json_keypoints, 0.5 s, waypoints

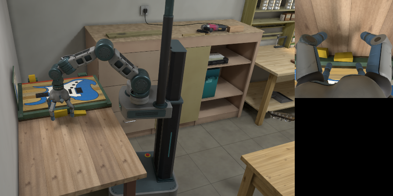R 522 120 891, 1 -8 -100, 87 -49 5, 130, tips 0 -75 158, 75 0 158, 0 75 158, -74 0 158. Base. Camera 283 1530 1770, -16 -86 -49, -99 16 6
{"arm": {"points": [520.5, 129.1, 1010.2, 456.9, 157.3, 886.9, 587.3, 82.9, 894.3], "thumb": [0.0, -74.8, 157.8], "index": [74.8, 0.0, 157.7], "middle": [0.0, 74.6, 157.9], "ring": [-74.0, 0.0, 157.6]}, "base": [0.0, 0.0, 0.000]}

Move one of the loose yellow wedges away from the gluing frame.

{"arm": {"points": [518.5, 130.0, 984.7, 456.3, 159.4, 861.1, 584.5, 82.0, 869.1], "thumb": [0.0, -75.0, 157.8], "index": [74.5, 0.0, 157.5], "middle": [0.0, 74.2, 157.7], "ring": [-74.4, 0.0, 157.6]}}
